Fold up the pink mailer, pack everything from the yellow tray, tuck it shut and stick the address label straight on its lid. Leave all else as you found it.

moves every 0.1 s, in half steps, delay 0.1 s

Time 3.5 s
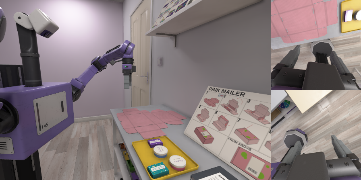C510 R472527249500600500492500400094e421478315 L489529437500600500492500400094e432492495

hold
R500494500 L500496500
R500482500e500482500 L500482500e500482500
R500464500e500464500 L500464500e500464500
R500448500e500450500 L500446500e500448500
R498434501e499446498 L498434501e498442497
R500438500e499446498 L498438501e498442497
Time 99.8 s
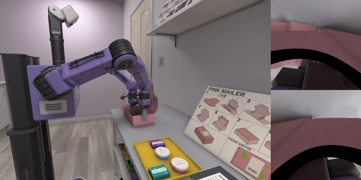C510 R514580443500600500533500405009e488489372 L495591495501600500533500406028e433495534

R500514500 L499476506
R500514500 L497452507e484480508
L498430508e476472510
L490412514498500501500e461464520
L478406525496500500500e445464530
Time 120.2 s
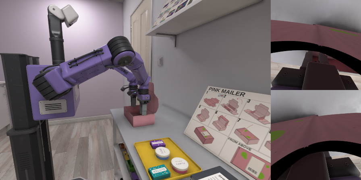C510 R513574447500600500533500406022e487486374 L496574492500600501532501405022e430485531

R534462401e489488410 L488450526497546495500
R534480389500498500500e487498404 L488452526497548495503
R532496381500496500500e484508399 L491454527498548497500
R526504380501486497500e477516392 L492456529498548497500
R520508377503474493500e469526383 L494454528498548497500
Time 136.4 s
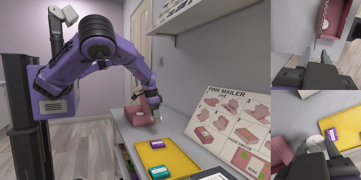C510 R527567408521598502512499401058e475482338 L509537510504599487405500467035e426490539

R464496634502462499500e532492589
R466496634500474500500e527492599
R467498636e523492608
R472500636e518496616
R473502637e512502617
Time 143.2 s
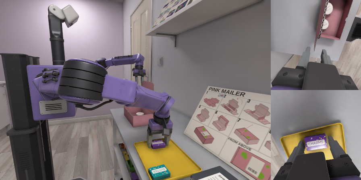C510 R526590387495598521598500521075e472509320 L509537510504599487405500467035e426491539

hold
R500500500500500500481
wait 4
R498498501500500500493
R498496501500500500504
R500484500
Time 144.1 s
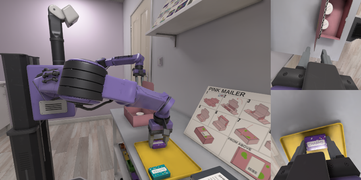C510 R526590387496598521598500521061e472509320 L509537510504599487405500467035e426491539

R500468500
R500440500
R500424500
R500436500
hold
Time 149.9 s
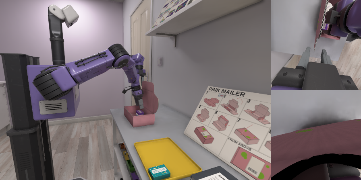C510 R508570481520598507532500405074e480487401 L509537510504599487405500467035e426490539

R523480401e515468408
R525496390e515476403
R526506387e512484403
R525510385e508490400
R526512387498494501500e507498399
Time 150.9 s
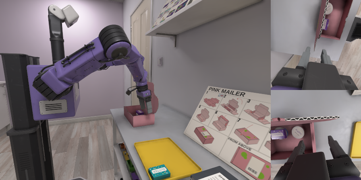C510 R518566438519598510545500411074e483481359 L509537510504599487405500467035e426491539

R513508385500452500500e474546379
R509508386498452501497e465550385
R507506387498452501500
R506506385498450501497
R506506385497450499500
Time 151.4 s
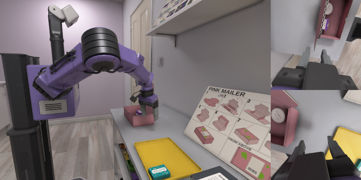C510 R521568414514598516573500432071e477491333 L509537510504599487405500467035e426491539

R506506385497452499497
R506508385498452501500
R506508385498452501497
R506506385498450501500
R506506385498450501497
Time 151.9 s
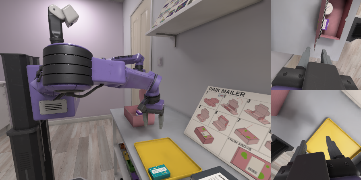C510 R522569390508598520593500462062e465503315 L509537510504599487405500467035e426490539

R506506385498452501500
R506508385500452500496
R508510384498452501500 L500500500
R510514385498450501500
R515528392498450501500
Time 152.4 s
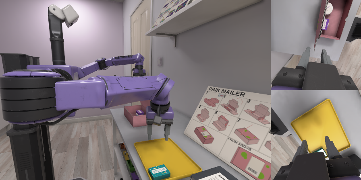C510 R523571366501598522600500498055e453515306 L509537510504599487405500467035e426490539

R519542403498454501500
R515536434497468499500
R509520466
R504506488499494498500
R501500497
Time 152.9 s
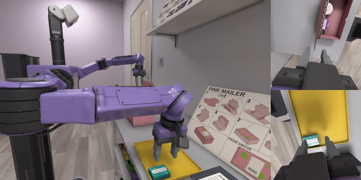C510 R526577348494598521597500526055e451517305 L509537510504599487405500467035e426490539

hold
hold
R484522489500496500500
R467544478500492500519
R466560479500492500500
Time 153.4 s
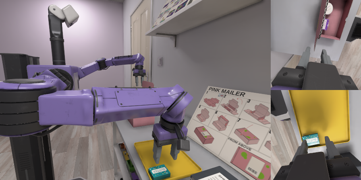C510 R525579347494598520596500528057e451518305 L509537510504599487405499467035e426490539

R480558487
R493548497
R498534501
R500518500
R500516500500500500481
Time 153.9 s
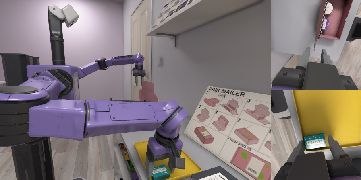C510 R521588345494598520595500531075e447522304 L509537510504599487405500467035e426490539

R500516500
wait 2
R502516499502500499493
R502516499503500498504
R502512499
R502500499
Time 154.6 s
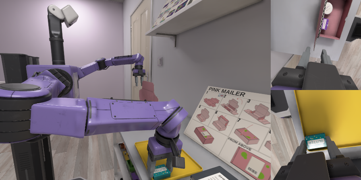C510 R521588345492598519595501531061e448521304 L509537510504599487405500467035e426491539

R502484499
R503452501
R501426502
R498434501
R498462501498500501500
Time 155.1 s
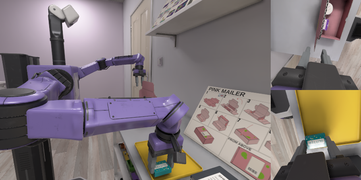C510 R521584345494598521595500531061e447522304 L509537510504599487405499467035e426491539

hold
hold
hold
hold
hold
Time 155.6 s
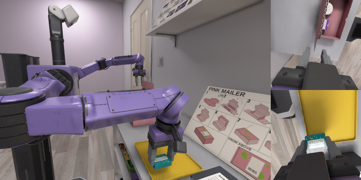C510 R521577345493598520595500531061e447522304 L509537510504599487405500467035e426490539

R496476517500516500500
R491454534500534500500
R490446556500546500500
R490458570500548500500
R494474581500550500500
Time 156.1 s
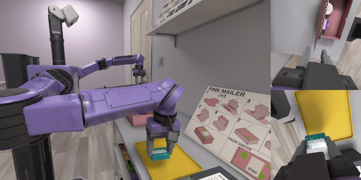C510 R520572350497598520599500516061e446522303 L509537510504599487405499467035e426490539

R498488586500550500500
R499494588502550499500
R499496588502550499500
R499496588502550499500
R500496590503550501500
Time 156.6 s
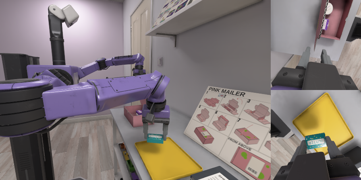C510 R520568367504598520598500480061e451517305 L509537510504599487405500467035e426490539

R500498590503548501500
R499498588502548499500
R499498588500550500500e554454541
R499498588500550500500 Le499506503
R500498590502550499500
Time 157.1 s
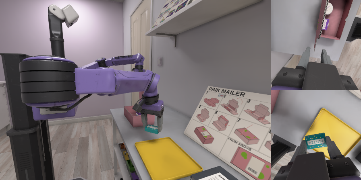C510 R520568384511598518586500449061e461507312 L509537510504599487405500467035e426490539

R500498590502550499500
R500496590502550499500
R499496588500550500500
R499498588500550500500
R500498590502548499500
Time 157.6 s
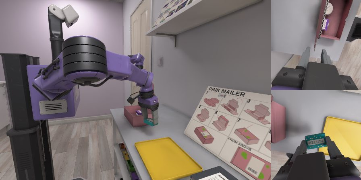C510 R520567405517598512559500419061e473496325 L509537510504599487405500467035e426491539

R500498590502542499500
R500496590502532499500
R499496588502520499500e530476590
R497496589e527486585
R494498589e522492581
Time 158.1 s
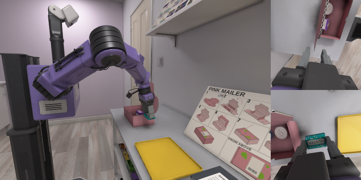C510 R520567424520598507534500406061e481486345 L509537510504599487405500467035e426491539

R493498590e518494581
R490498589e515496580
R487498588e512498580
R484500588e508500580
R484502588e505504579
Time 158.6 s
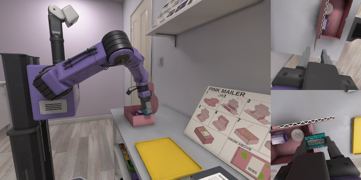C510 R518567443520598506532500405061e486485363 L509537510504599487405500467035e426491539

R485508585e503508581
R487516581e503514576
R492540562e506524562
R498562539e510534546
R502576518e512538530
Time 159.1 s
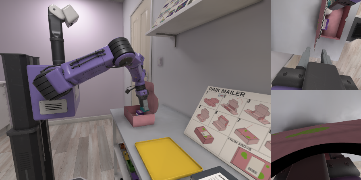C510 R515569460520598506532500405061e487487380 L509537510504599487405500467035e426491539

R503576505e512538519
R502560499
R500542500
R499522498
R499514498500500500513
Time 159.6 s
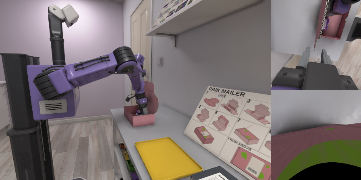C510 R516583462520598507533500405061e489493384 L509537510504599487405500467035e426491539

hold
hold
hold
hold
hold
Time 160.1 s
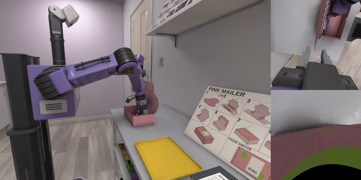C510 R516585462520598507533500405074e489494385 L509537510504599487405499467035e426491539

hold
hold
R500478500
R497456499
R497438499
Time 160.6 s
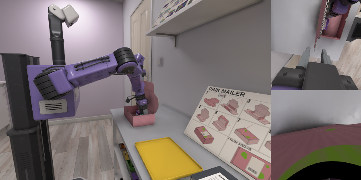C510 R516584462520598507533500405074e489494384 L509537510504599487405500467035e426491539

R496434498e491472486
R496436498498498501500e492476484
R497436495498492501500
R496436490498480501500
R494438483498466501500
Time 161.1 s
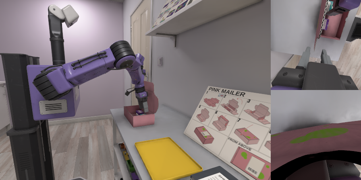C510 R515572462520598507533500406074e487488381 L509537510504599487405500467035e426491539

R490444473498458501500
R488454462498454501496e503498437
R487462454498452501500
R485470446497452502494
R487474442497452502500
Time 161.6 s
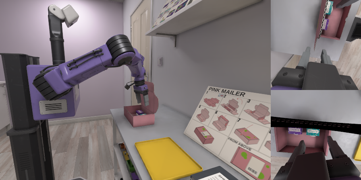C510 R513559456517598511559499420070e486485370 L509537510504599487405500467035e426491539

R489476441497452502495
R494474442497452502500e495516432
R503470444497454502494e494518438
R512466448498454501500e495520447
R520464452498454501495
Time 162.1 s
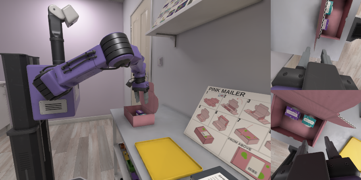C510 R511553444511598515584499445053e485488355 L509537510504599487405500467035e426491539

R528462459498452501500
R533460463497452502494
R539460471497452502500
R543460478496454500494
R547464492497454499500
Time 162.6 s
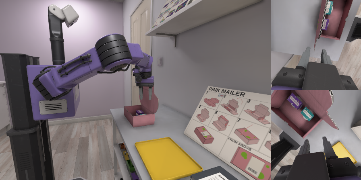C510 R517545435505599516597499477042e484490348 L509537510504599487405500467035e426491539

R551468506497454499500e517512534
R550474520498452501500
R551480529498452501500
R551484536498452501500
R547488537497456499500
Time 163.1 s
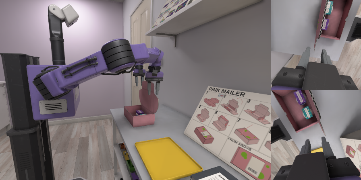C510 R527539436498599515599500512036e487492355 L509537510504599487405500467035e426491539

R531492528497470499500
R517496515499484498500
R505498504
hold
hold
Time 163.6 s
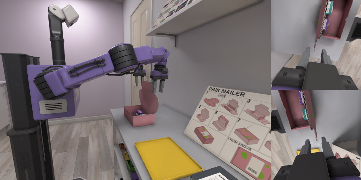C510 R534537441495599513595501532036e489493365 L509537510504599487405500467035e426491539

hold
R500536500500502500500 L500536500499498498500
R501568497e508534486 L501570497499496498500
R501580497500502500500 L501580497
R502562499 L502562499
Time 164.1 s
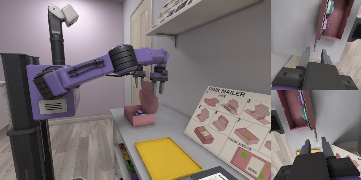C510 R533542441496599513595500532036e490495364 L509542510505599487406500467035e426493540

R500536500 L500534500
hold
hold
hold
hold
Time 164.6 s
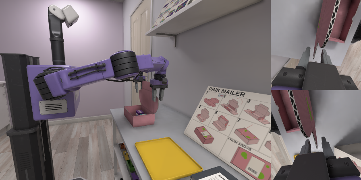C510 R534550441496599513595500531036e491499363 L509550510505599487406500466035e426496541

R500500500500500500497 L500500500500500500497
hold
R499498498500500500497 L500500500500500500497
hold
R500500500500500500497 L500500500500500500497
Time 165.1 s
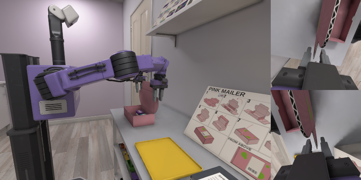C510 R534550441496599513595500531030e491499363 L509550510505599487406500466029e426496541

R500500500
R500500500500500500497 L500500500500500500497
hold
R500500500500500500497 L500500500500500500497
hold
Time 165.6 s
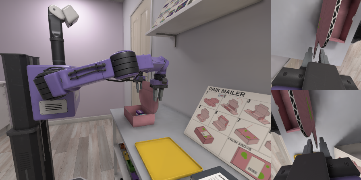C510 R534550441496599513595500531024e491499363 L509550510505599487406500466023e426496541

R500500500500500500497 L500498500500500500497
hold
R500498500500500500497 L500498500500500500497
hold
R500500500500500500497 L499500498500500500497
